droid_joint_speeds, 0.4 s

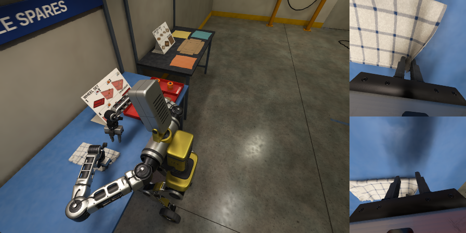R joints 108 17 -100 98 -69 71 153, 391 35 68, -4 22 -98, -97 -26 -2, 40. L joints 94 58 -93 124 -92 88 -23, 373 207 14, 6 0 -100, -100 -2 -6, 14. Torso joints 312. Base. Camera -219 475 1005, 25 -63 -74, -93 -37 0

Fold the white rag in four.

[0.00, 0.00, 0.00, 0.00, 0.00, 0.00, 0.00, 0.64, -0.01, 0.01, 0.00, -0.01, -0.03, -0.02, -0.01, 0.95, 0.000, 0.000, 0.000, 0.000]
